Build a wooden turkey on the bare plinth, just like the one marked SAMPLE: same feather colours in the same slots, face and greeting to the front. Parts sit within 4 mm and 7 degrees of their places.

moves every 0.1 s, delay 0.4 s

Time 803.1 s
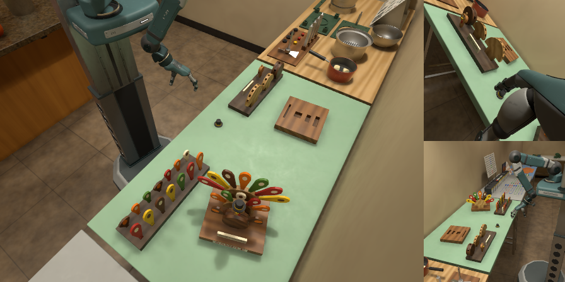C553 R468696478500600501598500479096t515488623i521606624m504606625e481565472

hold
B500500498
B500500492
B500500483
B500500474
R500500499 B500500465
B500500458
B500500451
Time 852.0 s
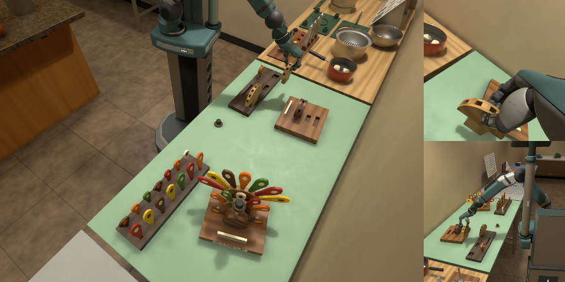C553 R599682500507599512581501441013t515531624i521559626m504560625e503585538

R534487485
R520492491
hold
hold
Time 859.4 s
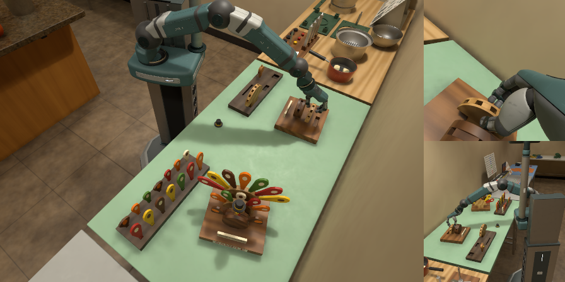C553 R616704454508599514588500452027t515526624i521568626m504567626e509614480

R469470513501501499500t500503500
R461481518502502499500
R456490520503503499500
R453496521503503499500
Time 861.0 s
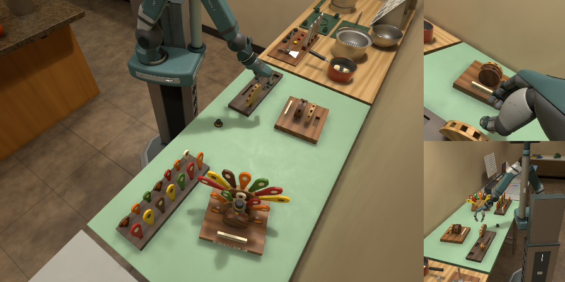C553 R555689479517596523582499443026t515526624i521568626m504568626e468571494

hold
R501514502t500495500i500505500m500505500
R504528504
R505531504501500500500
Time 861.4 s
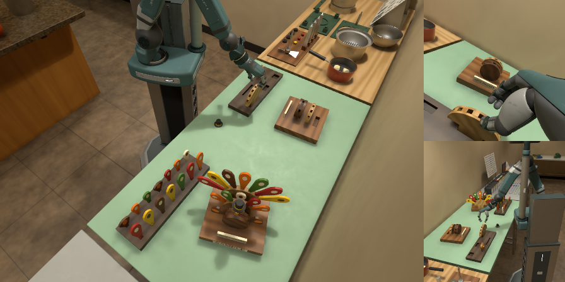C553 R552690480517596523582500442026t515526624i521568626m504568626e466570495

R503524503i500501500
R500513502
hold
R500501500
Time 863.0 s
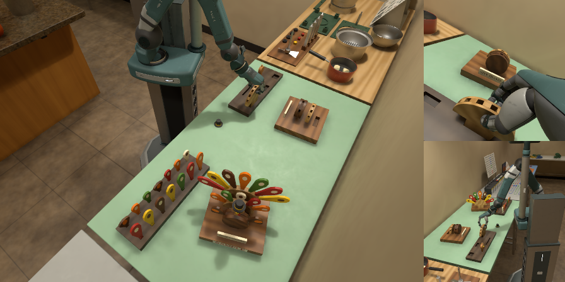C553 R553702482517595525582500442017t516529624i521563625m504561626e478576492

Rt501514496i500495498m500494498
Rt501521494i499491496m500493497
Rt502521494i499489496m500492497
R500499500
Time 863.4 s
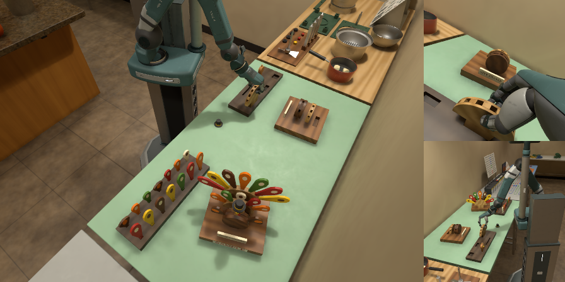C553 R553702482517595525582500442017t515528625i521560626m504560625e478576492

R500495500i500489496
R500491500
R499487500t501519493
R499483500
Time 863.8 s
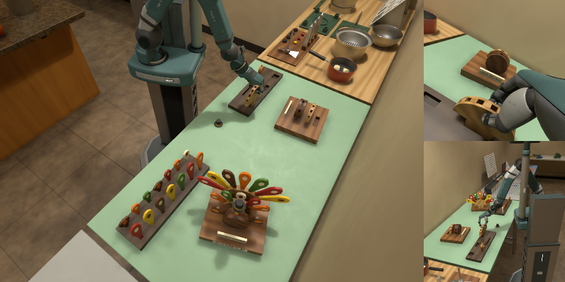C553 R553702482517595525582500442013t516532624i520560625m504560626e478576492

R500480500
R500480500
R500487500
hold
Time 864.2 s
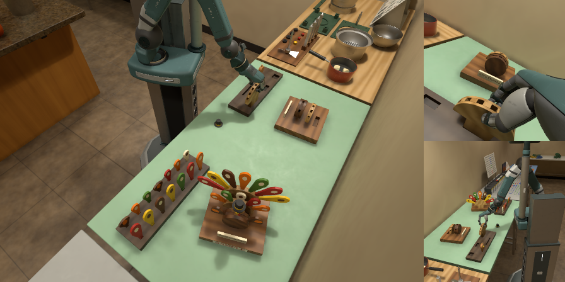C553 R553697481517595524582500442013t515532624i521560625m504560626e473573493

R500499500
hold
Rt502518494m501491496
hold
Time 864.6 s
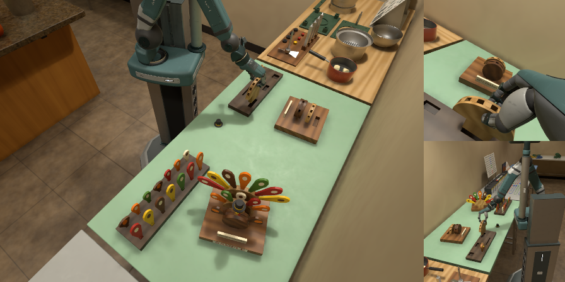C553 R553692481517595524582500442013t515532624i521560625m504560626e469571494

hold
hold
Rt501519494
Rt500519494
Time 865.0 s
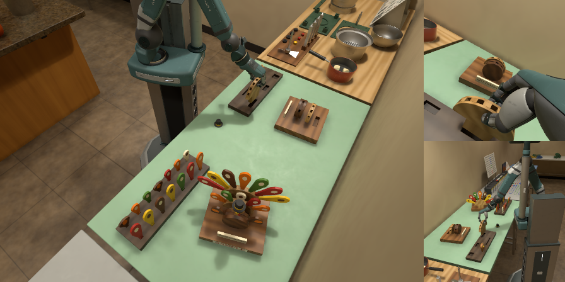C553 R553692481517595524582500442013t516532624i521560625m504560626e469571494

hold
hold
hold
hold
R509487498
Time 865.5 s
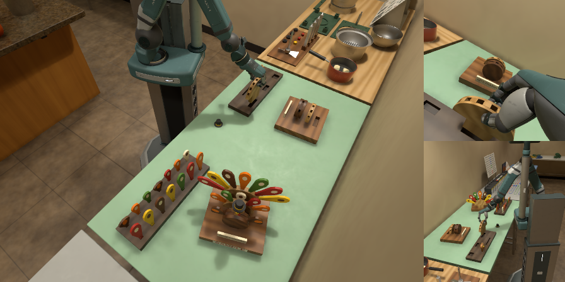C553 R553692481517595524582500442013t515531624i521560625m504560626e469571494

R520475496
R530470493499499500500
R537471491
R543473489
R545475488
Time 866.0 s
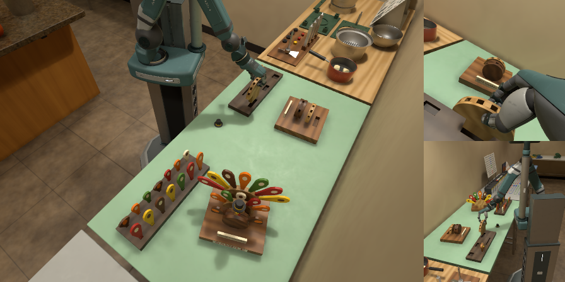C553 R556688481517595525582500442013t515531624i521560625m504560626e467570495

R545477488
R546480488
R547483487
R548487486499499500500
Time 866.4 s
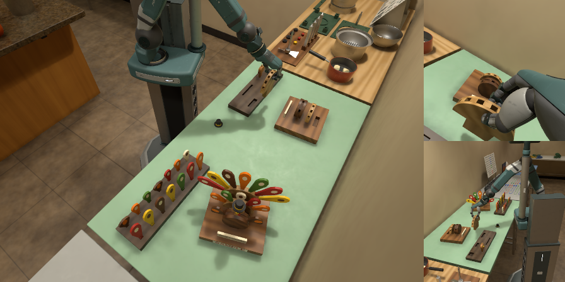C553 R573676477516596524582500443013t515531624i521560625m504560626e472573494

R549490486
R549494486
R549498485
R548502485
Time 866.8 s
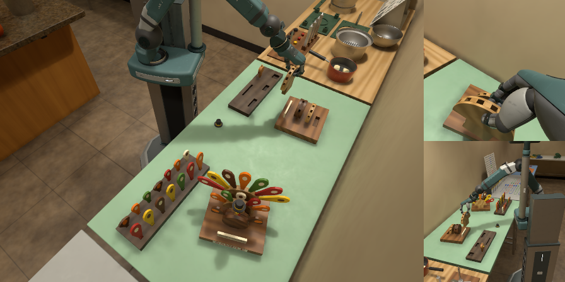C553 R593668472516596524582500443013t515531624i521560625m504560626e484580491

R543506487
R536508489499500499500
R521505493
R507501497
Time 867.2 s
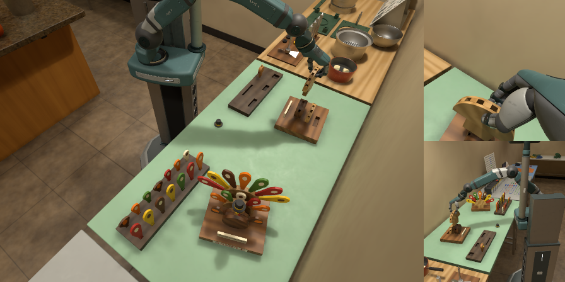C553 R614667466515596523583501444013t515531624i521560625m504560626e499596487

hold
hold
R500500500500500499500 B501500500
B510500503
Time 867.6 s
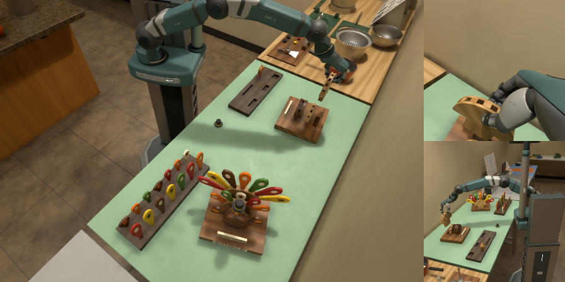C553 R627669462515596523583501444013t515531624i521560625m504560626e507609484

B525500507
B537500512
B540501513
B532500511
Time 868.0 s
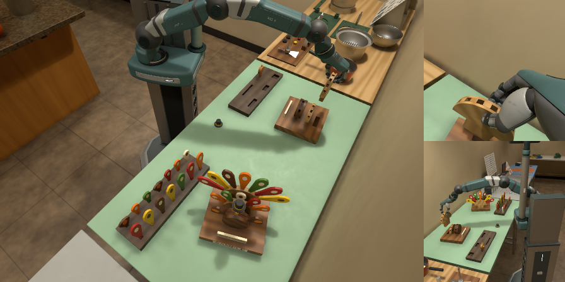C553 R627669462516596523583499444013t515531624i521560625m504560626e507608483

B517500506
B512500507
B522500514
B535501522
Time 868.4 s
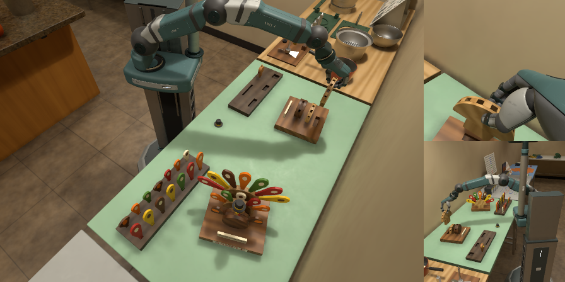C553 R625669452515596523585499447013t515531624i521560625m504560626e504608471

B540501526
R500499500 B535501523
B520500514
R500499503
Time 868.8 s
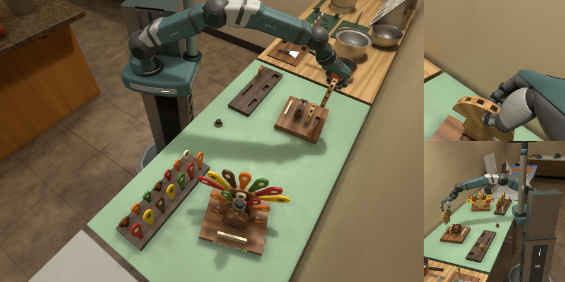C553 R625669452515596523586499449013t515531624i521560625m504560626e504608464

hold
R499499500
hold
hold
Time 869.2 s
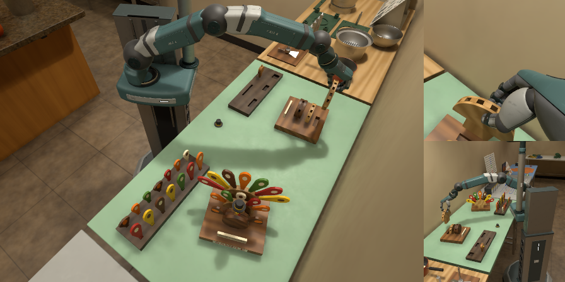C553 R625669450513596525589500454013t515531624i521560625m504560626e504608458

hold
R499501500
R499513499
R500526499
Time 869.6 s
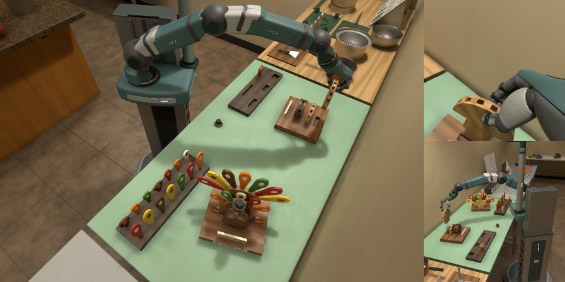C553 R625669449513596524589499454013t515531624i521560625m504560626e504608458

R500533500
R500535500
R499532499500501500500
R499528499
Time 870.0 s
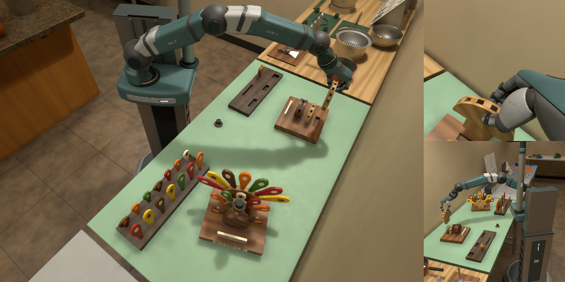C553 R625673449513596524589499454013t515531624i521560625m504560626e504610458

R499524499
R500519500500500500500
R500510500
R500502500
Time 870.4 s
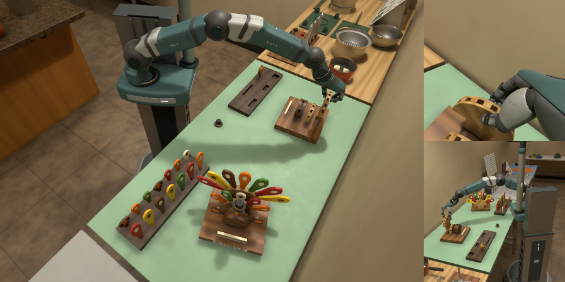C553 R625687449513596525589500454013t515531624i521560625m504560626e507614457

hold
hold
hold
hold
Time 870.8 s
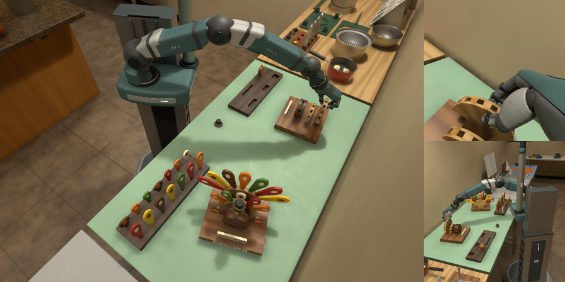C553 R625694449513596525589500454013t515531624i521560625m504560626e508617457

R499500500
R499502500500500501500
R499503500
R499503500
R499502500
R499502500
R500503500
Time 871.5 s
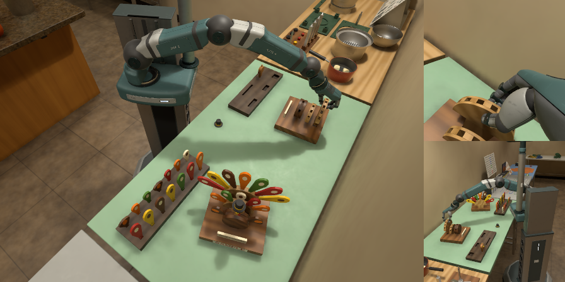C553 R625695449512596525589501454013t515531624i521560625m504560626e508617457

R500504500
R500504500
R499504500
R500505500
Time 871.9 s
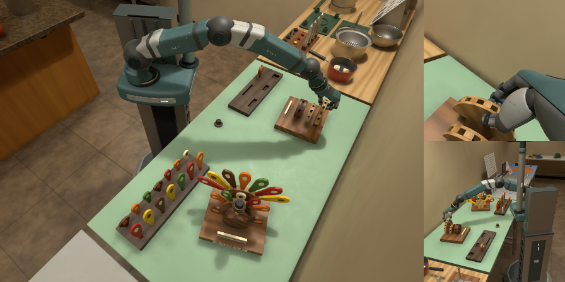C553 R625696449512596525589501454013t515531624i521560625m504560626e508618457

R500505500
R500505500
R499504500
R499502500
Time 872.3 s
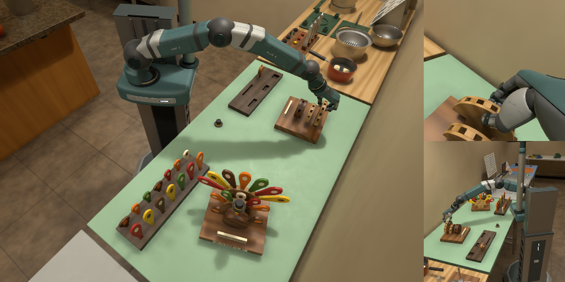C553 R625698449512596525589501454013t515531624i521560625m504560626e509619457

hold
hold
R500501500t501510497i500494498m500496498
Rt500499500i500499500m500499500
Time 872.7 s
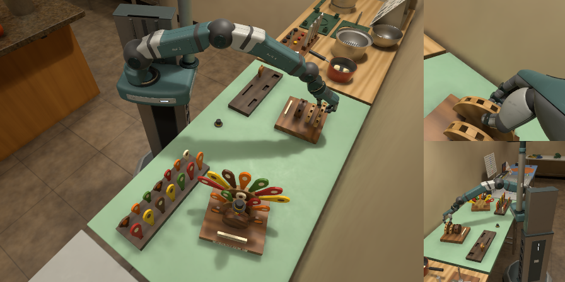C553 R625700449512596525589501454013t515531624i521560625m504560626e509620457

Rt500498500i500502500m500502500
Rt500496500i500504500m500504500
Rt500492500i500511500m500512500
Ri500510500
Rt500496500i500506500m500506500
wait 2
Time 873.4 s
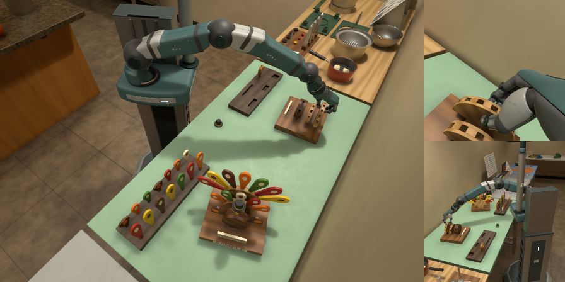C553 R625701449512596525589501454020t515528625i521563625m504563626e509620457

hold
R497492495
R493480485499501499500
R488473473498502499500
R483474462497502499500
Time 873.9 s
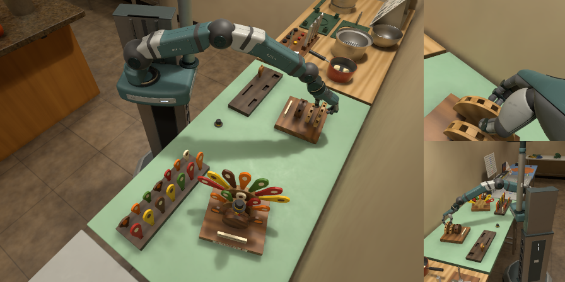C553 R625701449512596525589501454034t515522625i521571625m504571626e509620457

R479478455496502500500
R477481453495502500500
R476483452495502500500
R474484452495503500500
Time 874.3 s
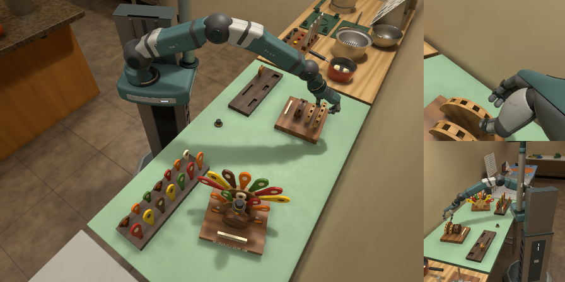C553 R620691438514597521587498451034t515522625i521571625m504571626e505611453

R473485452495503500500
R472486453495503500500
R471487454495503500500
R469487454495503500500
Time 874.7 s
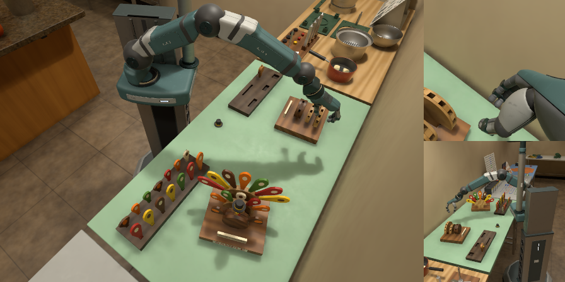C553 R610684418516598514586494449034t515522625i521571625m504571626e497602447

R468488454495503501500
R467488455495503501500
R466488456494503501500
R465489457494503501500
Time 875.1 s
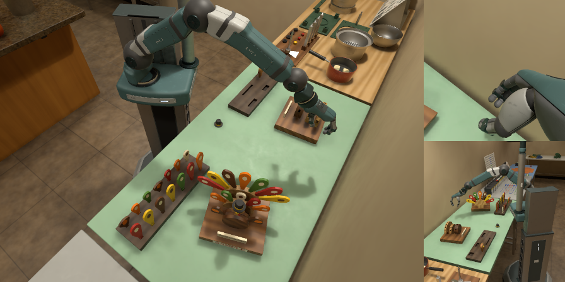C553 R598678398517598506583489445034t515522625i521571625m504571626e490595441

R463489458494503501500
R462490459495503502500
R461490460495504502500
R460491461494504502500
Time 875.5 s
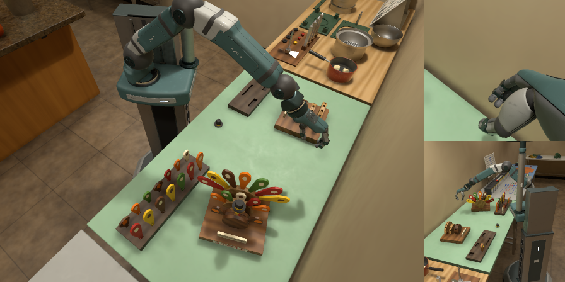C553 R584673380516599497581486443034t515522625i521571625m504571626e482589436

R458492462494503502500
R458491463494504502500
R457491464494504502500
R455493465494504503500
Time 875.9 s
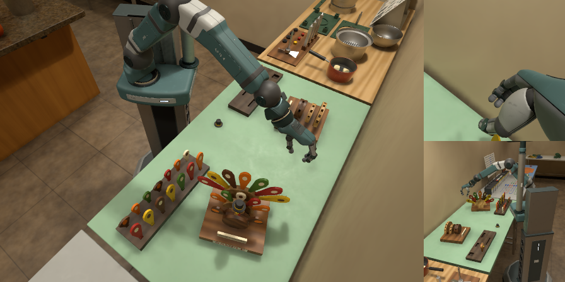C553 R568669363513598488578483440034t515522625i521571625m504571626e473585433

R454493466494504504500
R453493468495504504500
R453493469495504504500
R452494470494504504500
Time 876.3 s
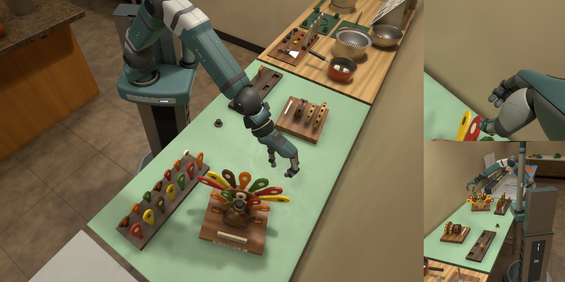C553 R550665347509597479575479437034t515522625i521571625m504571626e465581430

R450495471494504504500
R449495473494504504500
R449496474495504504500
R449496475495504505500
